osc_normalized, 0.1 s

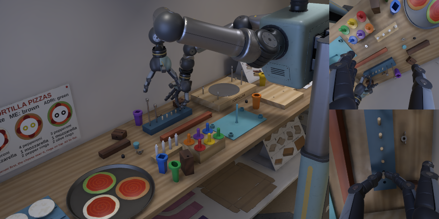R 624 94 71, 8 23 -97, 99 -8 6, 3, tips 0 -13 145, 23 90 139, 0 8 146, -23 89 140. L 475 350 311, 0 -1 -100, 64 77 0, 126, tips 0 76 145, 23 -74 147, 0 -74 147, -23 -74 147. Base. Camera -553 1312 949, 64 -60 -47, -71 -70 -8

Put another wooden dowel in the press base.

[0.002, 0.001, 0.009, 0.000, 0.000, 0.000, 1.00, 0.000, 0.000, 0.000, 0.000, 0.000, 0.000, 0.000, 0.000, 0.000, 0.000, 0.000, 0.000, 0.000, 0.000, 0.000, 0.000, 0.000, 0.000, -1.00, 0.000, 0.000, 0.000, 0.000, 0.000, 0.000, 0.000, 0.000, 0.000, 0.000, 0.000, 0.000, 0.000, 0.000, 0.000]
